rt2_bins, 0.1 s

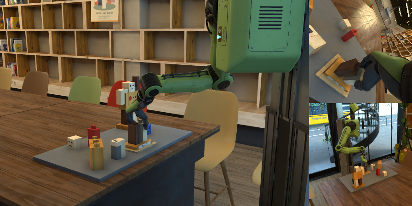R 321 -446 95, -28 -30 -91, 77 -64 -3, 35, tips 14 20 124, 24 70 125, 6 71 125, -10 43 56. Base. Camera 380 850 470, -9 -97 -21, -100 9 0

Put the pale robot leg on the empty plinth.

0 128 128 128 128 128 128 174 126 117 130 129 134 129 128 133 129 128 128 128 128 128 128
